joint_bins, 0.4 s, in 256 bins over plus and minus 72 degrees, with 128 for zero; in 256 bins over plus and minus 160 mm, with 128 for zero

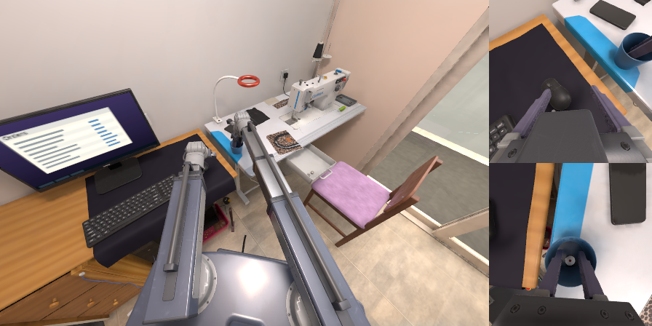R joints -26 146 163 5 -78 155, 727 179 789, 15 18 -97, 76 -64 0, 30. L joints 15 5 14 0 -54 0, 590 315 828, 57 15 -81, 26 -97 0, 80. Torso joints 531. Camera 37 14 1478, 64 11 -76, 17 -99 0

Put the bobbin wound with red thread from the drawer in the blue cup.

130 119 118 134 138 125 84 128 128 128 128 128 128 255 128
